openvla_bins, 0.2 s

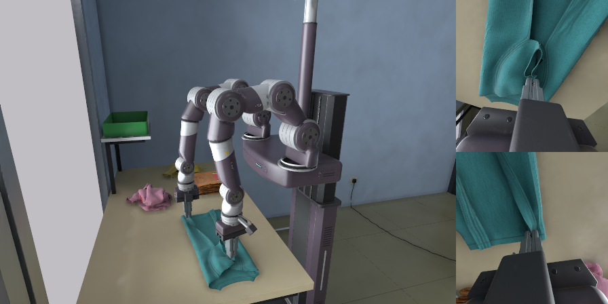R -173 266 1193, 0 95 31, -93 11 -34, 3. L 12 338 935, 0 95 30, 86 -15 49, 3. Base. Camera 639, 0 -95 -30

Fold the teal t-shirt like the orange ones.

129 128 128 128 128 128 49 128 129 129 128 128 128 48 128 128 128
